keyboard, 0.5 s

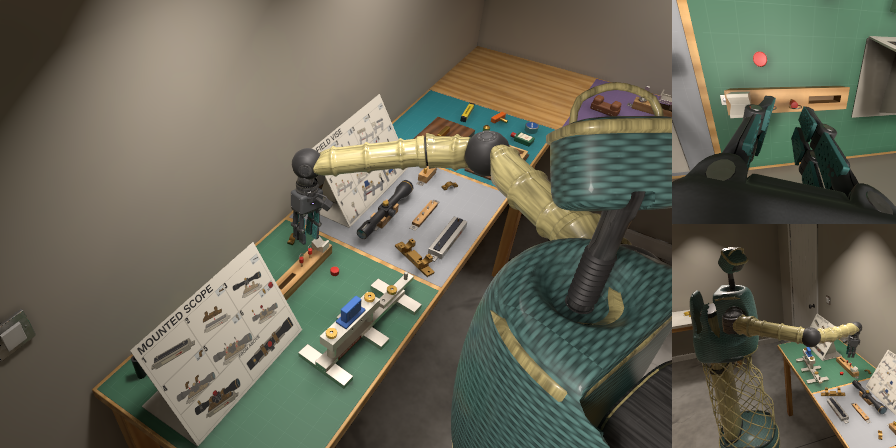R -79 1200 1308, -4 99 -14, -77 -12 -62, 34. Base. Camera 1347, 1 66 75, 100 -1 0

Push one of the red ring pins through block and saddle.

> d11 w17 k20 e35 l2
